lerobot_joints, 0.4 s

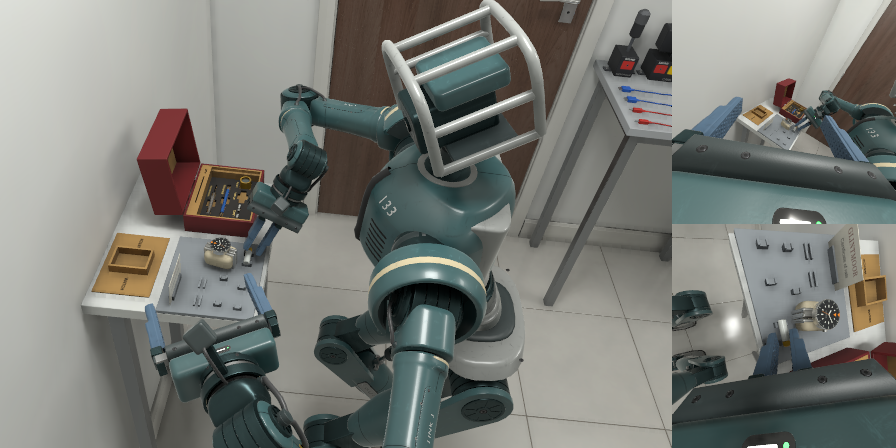R joints 76 30 -74 135 -121 89 3, 359 -10 44, 41 34 -85, 89 3 45, 17. L joints 11 73 43 98 -39 84 -27, 351 383 347, 46 -88 -13, -88 -47 10, 110. Torso joints 252. Base. Camera 204 858 946, 0 -73 -68, -99 -9 9
{"right_j1.pos": 75.9, "right_j2.pos": 30.0, "right_j3.pos": -74.2, "right_j4.pos": 135.5, "right_j5.pos": -121.3, "right_j6.pos": 89.3, "right_j7.pos": 3.4, "right_grip.pos": 15, "left_j1.pos": 11.3, "left_j2.pos": 73.0, "left_j3.pos": 42.8, "left_j4.pos": 98.5, "left_j5.pos": -39.2, "left_j6.pos": 83.8, "left_j7.pos": -27.1, "left_grip.pos": 100, "t1.pos": 251.8, "forward.pos": 0.0, "left.pos": 0.0, "turn_left.pos": 0.0}

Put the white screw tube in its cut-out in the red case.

{"right_j1.pos": 74.6, "right_j2.pos": 29.7, "right_j3.pos": -75.8, "right_j4.pos": 133.7, "right_j5.pos": -123.5, "right_j6.pos": 87.6, "right_j7.pos": 2.0, "right_grip.pos": 15, "left_j1.pos": 11.3, "left_j2.pos": 73.0, "left_j3.pos": 42.7, "left_j4.pos": 98.4, "left_j5.pos": -39.2, "left_j6.pos": 83.8, "left_j7.pos": -27.1, "left_grip.pos": 100, "t1.pos": 251.9, "forward.pos": 0.0, "left.pos": 0.0, "turn_left.pos": 0.0}
